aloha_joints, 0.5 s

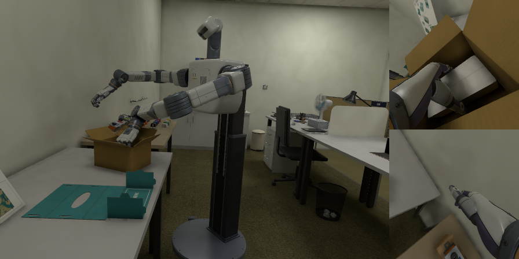R joints 75 95 -77 112 71 -54 32, 480 -490 223, 0 0 -100, 99 -14 0, 0, tips 64 96 80, 23 80 105, 5 85 111, -13 78 106, -31 68 91. L joints 70 1 -102 86 38 -98 122, 517 -53 41, 3 1 -100, -85 -52 -3, 96, tips 15 11 124, 23 -104 125, 6 -104 125, -10 -40 66, -22 -39 60. Torso joints 727. Base. Camera 901 1038 394, -58 -80 -18, -81 58 5
[1.228, 0.023, -1.773, 1.501, 0.656, -1.706, 2.124, 1.00, 0.015, 0.011, 0.124, 0.023, -0.104, 0.125, 0.006, -0.104, 0.125, -0.010, -0.040, 0.066, -0.022, -0.039, 0.060, 1.300, 1.654, -1.348, 1.953, 1.245, -0.946, 0.558, 0.00, 0.064, 0.096, 0.080, 0.023, 0.080, 0.105, 0.005, 0.085, 0.111, -0.013, 0.078, 0.106, -0.031, 0.068, 0.091, 0.727, 0.000, 0.000, 0.000]

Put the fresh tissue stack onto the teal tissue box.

[1.228, 0.022, -1.773, 1.500, 0.656, -1.706, 2.124, 0.76, 0.015, -0.002, 0.126, 0.023, -0.097, 0.126, 0.006, -0.097, 0.125, -0.010, -0.041, 0.064, -0.021, -0.039, 0.058, 1.300, 1.653, -1.347, 1.953, 1.245, -0.946, 0.558, 0.00, 0.064, 0.096, 0.080, 0.023, 0.080, 0.105, 0.005, 0.085, 0.112, -0.013, 0.078, 0.106, -0.031, 0.068, 0.091, 0.727, 0.000, 0.000, 0.000]
